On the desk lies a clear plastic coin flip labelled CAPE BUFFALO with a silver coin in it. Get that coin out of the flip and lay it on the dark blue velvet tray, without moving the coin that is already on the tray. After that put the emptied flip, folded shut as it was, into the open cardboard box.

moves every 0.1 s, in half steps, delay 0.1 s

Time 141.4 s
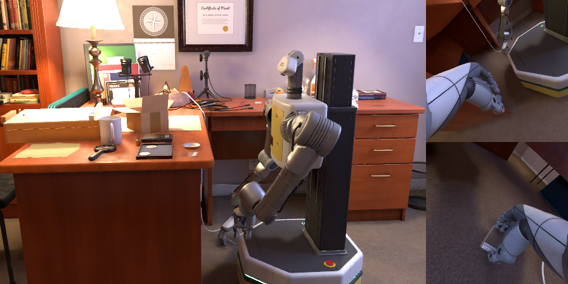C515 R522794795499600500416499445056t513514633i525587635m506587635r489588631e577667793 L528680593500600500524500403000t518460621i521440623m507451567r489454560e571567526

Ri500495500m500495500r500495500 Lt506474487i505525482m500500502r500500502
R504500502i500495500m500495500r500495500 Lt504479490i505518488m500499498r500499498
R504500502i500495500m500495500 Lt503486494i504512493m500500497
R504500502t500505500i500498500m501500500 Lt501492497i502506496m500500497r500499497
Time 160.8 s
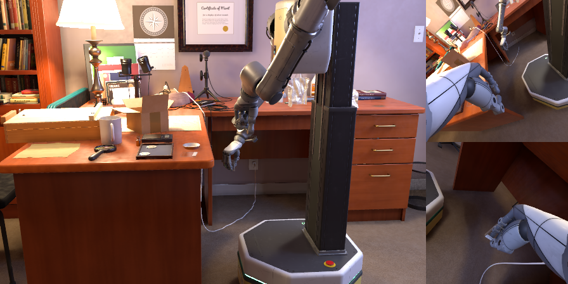C515 R523678791497600498420497440002t517540634i526558635m506558636r489558632e585552812 L528583594500600500524500403000t518460621i521439623m507451566r489453559e571470526

R490402460494482504500t497515495 Lt506474486i505525482m500501502r500500502
R488402460494482504500t497515495 Lt505478489i505519486m500500499r500499499
R488402460494482504500t497515495 Lt503484493i504513492m500500497r500499497
R490402460494484504500t497515495 Lt502490496i503508495
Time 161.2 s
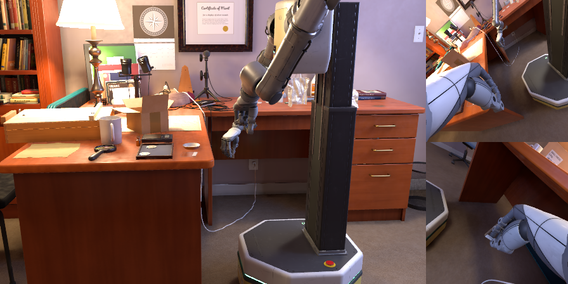C515 R521657782495600494429492430002t517540634i526558635m506558636r489558632e576532826 L528583594500600500524500403000t519455619i520445619m507452570r489454563e571470526

R488402460494484504500t497515495 Lt501497499i502503499m500499497r500499497
R486402460494482504500t497515495 Lt499503501i499497502m500499497
R486402460494482504500t497515495m500497499 Lt499506502i494492504m500499498r500499498
R486402460494482504500t497515495 Li497494502m500500502r500501502
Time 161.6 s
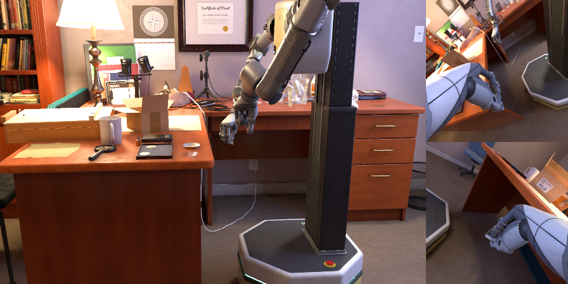C515 R519633773493599490439488422002t517540634i526558635m506558636r489558632e565513832 L528583594500600500524500403000t519457620i523443621m507451566r489453559e571470526

R482402462494480504500t497515495 Lt501496499i500504498m500501505r500502504
R476402464494480504500t497515495i497491497 Lt503483492i503517489m500501505r500502505
R470404466494480504500t497515495 Lt506474486i505525482m500500502r500500502
R462404468494478504500t497515494 Lt505478488i505519486m500500499r500499499
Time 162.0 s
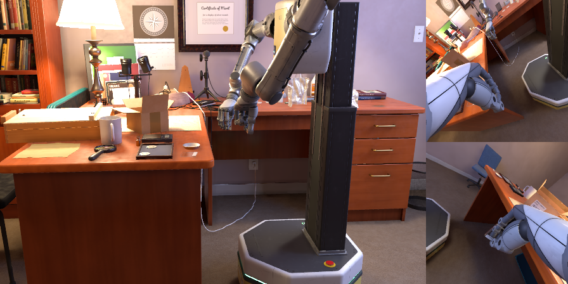C515 R515612765491599485451483415002t517540634i525558636m506558636r489557631e558495834 L528583594500600500524500403000t519455619i520445619m507452570r489455563e571470526

R458406472494476504500t497515494e494452498 Lt503485493i504513492m500500497r500499497
R454408474492476504500t497515494e496458498 Lt502491497i503508496m500500497
R448410474492476502500t497515495i499491496e490470496 Lt501496499i502503499m500499497r500499497
R440414476494474502500t496515495 Lt499503501i499497502m500499497
